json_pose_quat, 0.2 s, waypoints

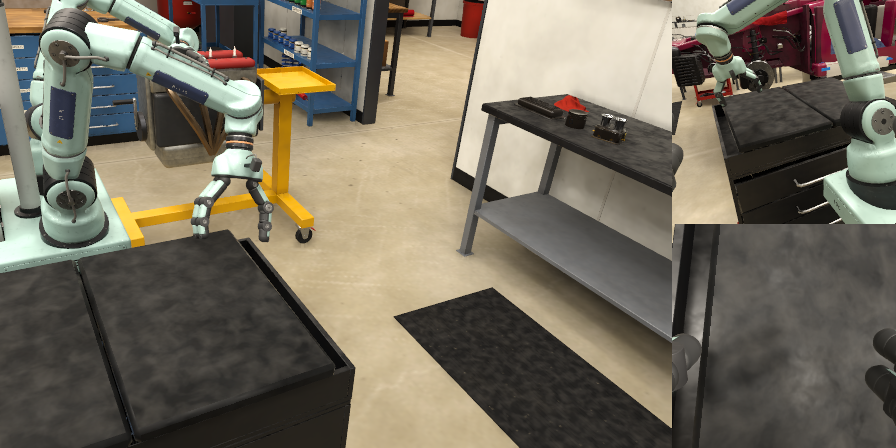R 336 -621 1110, -24 -44 -87, -96 0 27, 126, tips 0 -73 178, 15 75 178, -15 75 178. L 410 47 1287, -38 -92 -7, -93 38 -1, 152, tips 0 92 177, 15 -91 178, -15 -91 178. Camera -60 -1660 1748, 47 74 -48, 87 -49 8
{"right": {"position": [0.336, -0.621, 1.110], "rotation": [0.250, 0.705, -0.660, 0.064], "gripper": 0.126, "thumb": [0.000, -0.073, 0.178], "index": [0.015, 0.075, 0.178], "middle": [-0.015, 0.075, 0.178]}, "left": {"position": [0.410, 0.047, 1.287], "rotation": [0.565, 0.406, -0.608, 0.383], "gripper": 0.152, "thumb": [0.000, 0.092, 0.177], "index": [0.015, -0.091, 0.178], "middle": [-0.015, -0.091, 0.178]}}

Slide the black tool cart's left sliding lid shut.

{"right": {"position": [0.334, -0.616, 1.125], "rotation": [0.251, 0.705, -0.660, 0.063], "gripper": 0.129, "thumb": [0.000, -0.077, 0.177]}, "left": {"position": [0.409, 0.046, 1.287]}}
